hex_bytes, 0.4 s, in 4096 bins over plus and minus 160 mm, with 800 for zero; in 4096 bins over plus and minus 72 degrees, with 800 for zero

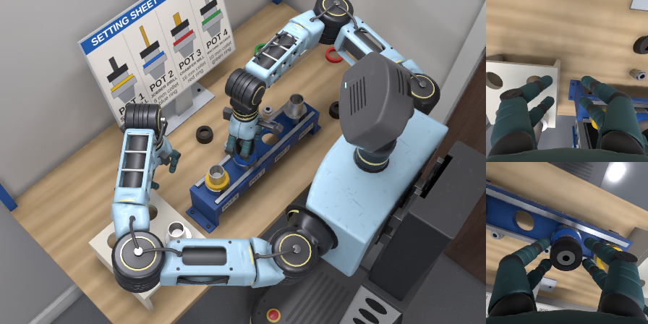R 8 1123 730, 0 100 0, -37 0 -93, 48, tips 19 -32 131, 19 32 131, -19 32 131, -19 -32 131. L -201 1129 654, 0 100 1, 62 -1 78, 40, tips 19 28 131, 19 -28 131, -19 -28 131, -19 28 131. Base. Camera 1301, 0 86 52, 100 0 0

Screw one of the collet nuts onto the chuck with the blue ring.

8007FE8048048012C4919800800800800800800800800800800800800800800800800800800A3F800800800800800800800800800800800800800800800
